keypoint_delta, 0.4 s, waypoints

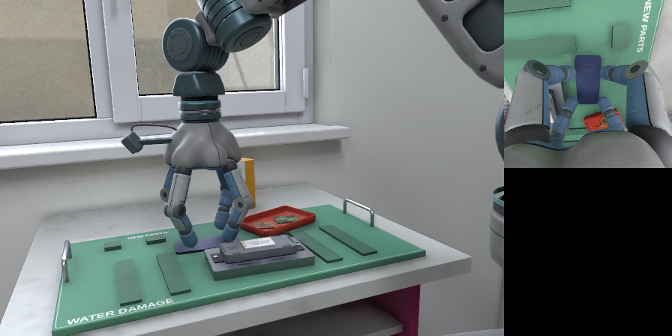R -76 208 586, -1 100 0, 49 1 87, 58, tips 0 -39 157, 38 0 158, 0 38 157, -38 0 157. Camera 246, -1 20 98, 100 3 0

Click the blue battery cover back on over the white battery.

R500509500499500496503500504t500500500i500500500m500500500r500500500
